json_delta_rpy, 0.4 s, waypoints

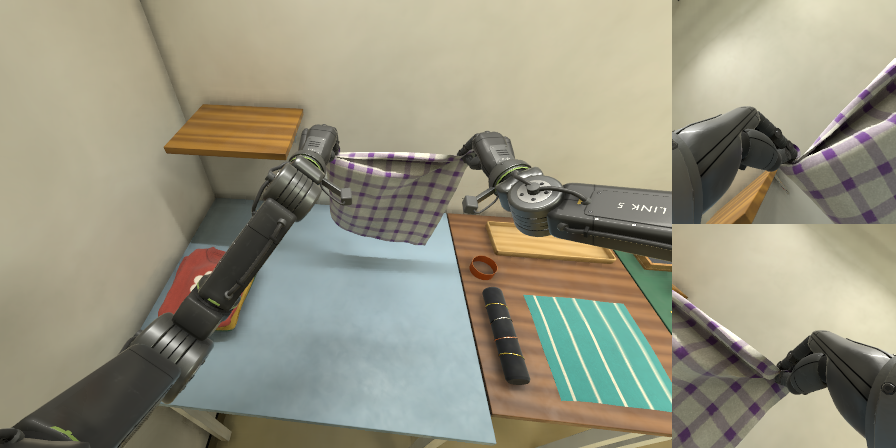R 672 -201 368, 74 16 -65, 63 14 76, 0, tips 11 39 103, 19 42 105, 3 41 107, -10 38 102, -24 40 92. L 672 62 368, 75 -12 -65, -64 10 -76, 0, tips 11 -37 103, 18 -34 102, 5 -45 107, -8 -36 47, -18 -35 42. Base. Camera 135 6 706, 69 6 -72, 9 -100 0

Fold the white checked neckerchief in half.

{"right": {"position": {"x": 54.3, "y": -6.3, "z": -20.2}, "rotation": {"roll": 0.2, "pitch": -1.3, "yaw": -0.7}, "thumb": {"thumb_x": 7.3, "thumb_y": 34.7, "thumb_z": -25.0}, "index": {"index_x": -4.2, "index_y": -25.3, "index_z": -15.0}, "middle": {"middle_x": 2.0, "middle_y": -14.3, "middle_z": -9.1}, "ring": {"ring_x": 0.0, "ring_y": -0.1, "ring_z": 0.0}, "little": {"little_x": 0.1, "little_y": 0.7, "little_z": 0.0}}, "left": {"position": {"x": 55.1, "y": -5.2, "z": -19.6}, "rotation": {"roll": -0.4, "pitch": -1.3, "yaw": 0.7}, "thumb": {"thumb_x": 6.8, "thumb_y": -34.6, "thumb_z": -23.9}, "index": {"index_x": -6.3, "index_y": 12.7, "index_z": -8.3}, "middle": {"middle_x": -3.0, "middle_y": 24.0, "middle_z": -16.5}, "ring": {"ring_x": -0.1, "ring_y": 0.6, "ring_z": 0.6}, "little": {"little_x": 0.5, "little_y": 0.8, "little_z": 0.7}}, "base": {"forward": 0.1, "left": 0.1, "turn_left": 0.0}}
